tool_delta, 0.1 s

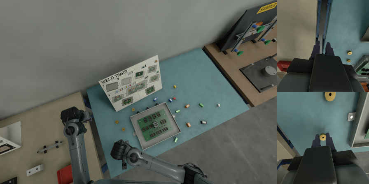R -96 827 -72, 0 100 0, 90 0 43, 22. L -344 778 97, 0 100 0, 94 0 35, 22. Base. Camera 1714, 0 93 36, 100 0 0

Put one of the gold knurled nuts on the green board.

R497530471500500488490 L500500500 B500500500
